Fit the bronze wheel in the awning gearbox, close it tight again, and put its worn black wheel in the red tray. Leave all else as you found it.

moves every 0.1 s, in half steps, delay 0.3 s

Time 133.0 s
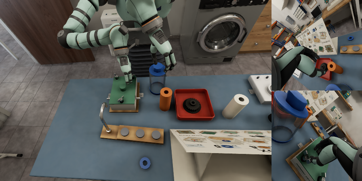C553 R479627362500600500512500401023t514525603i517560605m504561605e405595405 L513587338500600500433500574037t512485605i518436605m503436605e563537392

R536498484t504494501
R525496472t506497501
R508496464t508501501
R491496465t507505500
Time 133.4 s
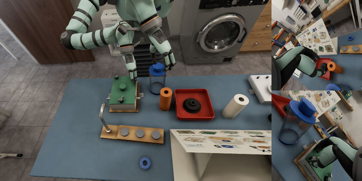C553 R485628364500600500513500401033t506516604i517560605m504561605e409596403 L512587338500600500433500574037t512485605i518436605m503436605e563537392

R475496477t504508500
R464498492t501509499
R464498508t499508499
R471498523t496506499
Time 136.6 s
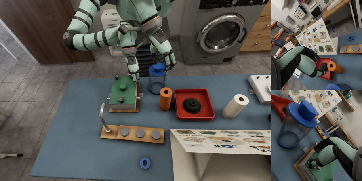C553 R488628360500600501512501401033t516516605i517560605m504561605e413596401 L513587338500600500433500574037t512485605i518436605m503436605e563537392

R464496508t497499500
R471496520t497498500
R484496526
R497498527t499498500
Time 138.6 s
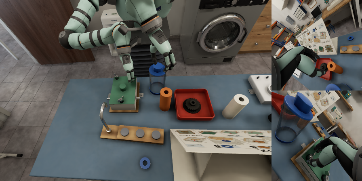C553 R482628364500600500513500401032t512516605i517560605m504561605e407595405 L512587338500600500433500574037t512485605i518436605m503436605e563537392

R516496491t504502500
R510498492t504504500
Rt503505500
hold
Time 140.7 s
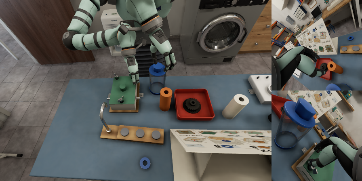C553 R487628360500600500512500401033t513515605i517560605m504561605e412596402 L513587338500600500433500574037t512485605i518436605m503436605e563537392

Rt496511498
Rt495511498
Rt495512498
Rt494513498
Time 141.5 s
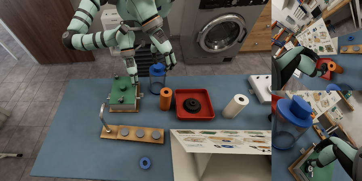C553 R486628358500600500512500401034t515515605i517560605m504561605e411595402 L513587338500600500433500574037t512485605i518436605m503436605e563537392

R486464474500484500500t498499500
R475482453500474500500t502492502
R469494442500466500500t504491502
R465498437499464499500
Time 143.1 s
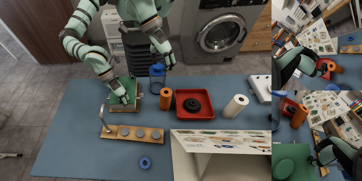C553 R474627331500600501561500420032t513517605i517560605m504561605e409593402 L513587338500600500433500574037t512485605i518436605m503436605e563537392

R500496467
R483496471t500506499
R469496483t498505499
R462496501
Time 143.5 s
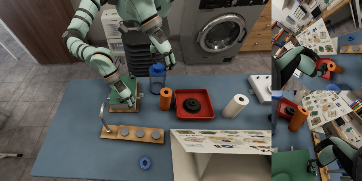C553 R479627328500600501561501420035t513514605i517560605m504561605e415593399 L513587338500600500433500574037t512485605i518436605m503436605e563537392

R464498516
R473498530t496499500
R488498537t496497501
R506500541t497495501
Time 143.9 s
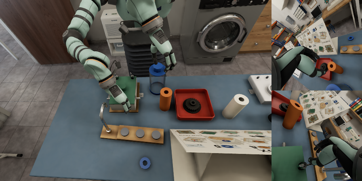C553 R474627323500600501560500420027t515521604i517560605m504561605e414592399 L513587338500600500433500574037t512485605i518436605m503436605e563537392

R524498533t500493501
R536496519500500500500t502493501
R540496501t504495501
R537498485t506498501
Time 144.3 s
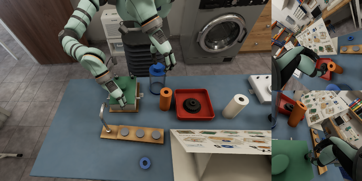C553 R471627330500600500560500420026t509523603i517560605m504561605e408593403 L513587338500600500433500574037t512485605i518436605m503436605e563537392

R527496473t507502501
R511496467t506505500
R491496468t503508500
R475496474t501508499
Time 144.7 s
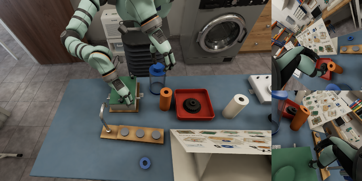C553 R477627330500600500560500420037t509511605i517560605m504561605e412594401 L512587338500600500433500574037t512485605i518436605m503436605e563537392

R465498491t498508499
R462498509t496506499
R469498523t495503500
R481498534t494499500
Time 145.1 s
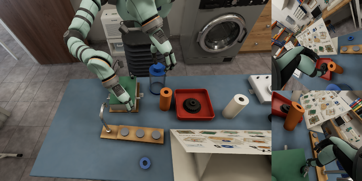C553 R476627324500600501560500420033t518516605i517560605m504561605e416592399 L513587338500600500433500574037t512485605i518436605m503436605e563537392

R496500540t495495501
R513498539t497492501
R530498527t500491501
R540498512t503492501
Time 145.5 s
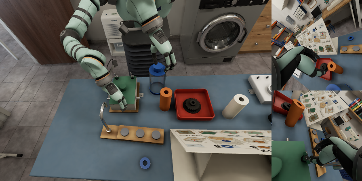C553 R471627327500600500560500420023t514526603i517560605m504561605e410593402 L513587338500600500433500574037t512485605i518436605m503436605e563537392

R538496494t505495501
R529496477t507499501
R516496474t507503500
R503498479t505508500
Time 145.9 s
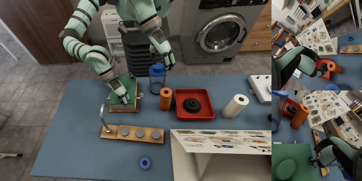C553 R475627332500600500560500420033t507515604i517560605m504561605e410594402 L512587338500600500433500574037t512485605i518436605m503436605e563537392

R499498486t502510499
Rt500511499
R500496500t498510499
Rt497508499
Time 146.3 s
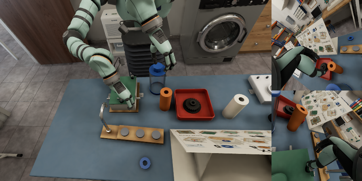C553 R478628327500600501560501420039t515509605i517560605m504561605e415593399 L513587338500600500433500574037t512485605i518436605m503436605e563537392

Rt497505499
R497496497t496504499
R491496492
R481496488t496501500
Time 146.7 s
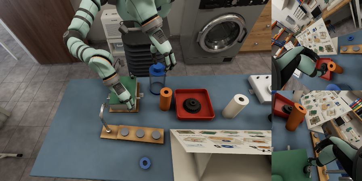C553 R478628326500600500560500420030t516519604i517560605m504561605e415593399 L513587338500600500433500574037t512485605i518436605m503436605e563537392

R471498490t496500500
R468498503t495499500
R471498520t495497500
R483498533t496496500
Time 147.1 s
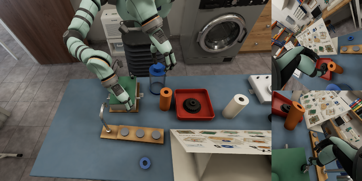C553 R476627324500600500560500420027t515522604i517560605m504561605e415593399 L513587338500600500433500574037t512485605i518436605m503436605e563537392

R498498541t498494501
R516498536t500493501
R531498522t502493501
R537496506t503494501
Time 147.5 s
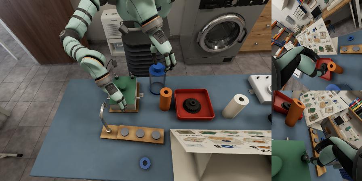C553 R470627327500600500560500420025t510523603i517560605m504561605e410593402 L513587338500600500433500574037t512485605i518436605m503436605e563537392

R535496494t505496501
R528496487t507500501
R518496483t507504500
R509496481t506508500
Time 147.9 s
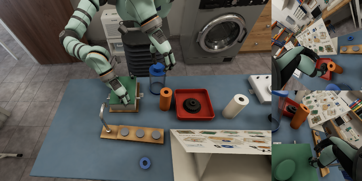C553 R475628331500600500560500420034t507515604i517560605m504561605e410594402 L512587338500600500433500574037t512485605i518436605m503436605e563537392

R500496482t504510499
R499496486t502512499
Rt499514499
Rt497516498
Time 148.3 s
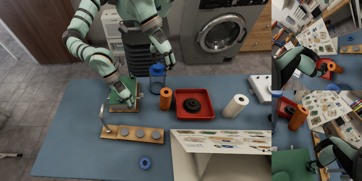C553 R478628328500600501560501420040t514508605i517560605m504561605e414593400 L513587338500600500433500574037t512485605i518436605m503436605e563537392

Rt496517498
Rt495518497
Rt494517497
Rt494515497
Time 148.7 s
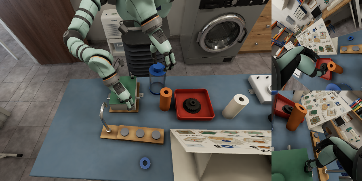C553 R478628327500600500560500420039t518510605i517560605m504561605e415593399 L513587338500600500433500574037t512485605i518436605m503436605e563537392

Rt493511498
R500494503t493505499
R502486513t496500500
R502470515t500492502
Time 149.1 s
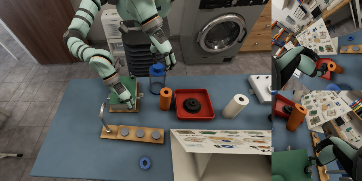C553 R478628326500600500560500420024t516525603i517560605m504561605e415593399 L513587338500600500433500574037t512485605i518436605m503436605e563537392

R502452513t502490502i500499500m500499500
R494438516t503486502i500505500m500504500
R483428525t502484501i500511500m500510500
R476422532t501486500i500511500m500511500
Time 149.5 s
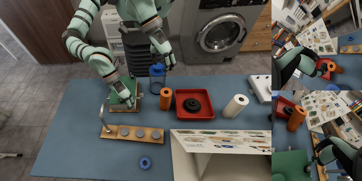C553 R478625327500600500560500420021t510528603i517560605m504561605e414592399 L513587338500600500433500574037t512485605i518436605m503436605e563537392

R472420537
R476430532t500496500m500503500
R483448525
R492468515
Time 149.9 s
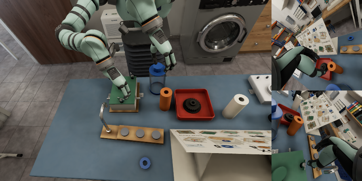C553 R475610332500600500560500420046t513511605i518569605m504569605e408585400 L513587338500600500433500574037t512485605i518436605m503436605e563537392

hold
hold
R501496501
R500496503
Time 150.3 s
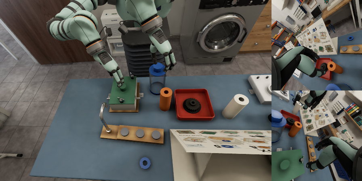C553 R471599337500600500560500420053t512506604i518572605m504572605e403578401 L513587338500600500433500574037t512485605i518436605m503436605e563537392

hold
hold
hold
hold
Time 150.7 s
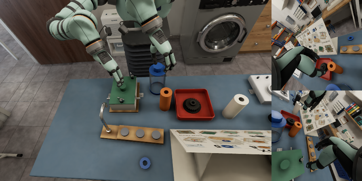C553 R470599337500600500560500420053t512507605i518572605m504572605e403578401 L513587338500600500433500574037t512485605i518436605m503436605e563537392

hold
hold
hold
hold
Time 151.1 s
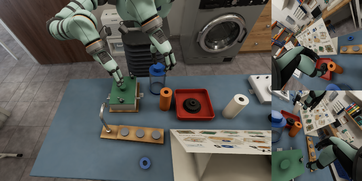C553 R470599337500600500560500420053t512507605i518572605m504572605e403578401 L513587338500600500433500574037t512485605i518436605m503436605e563537392

hold
hold
hold
hold
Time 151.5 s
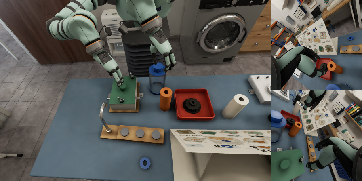C553 R470599337500600500560500420053t512507605i518572605m504572605e403578401 L513587338500600500433500574037t512485605i518436605m503436605e563537392

done
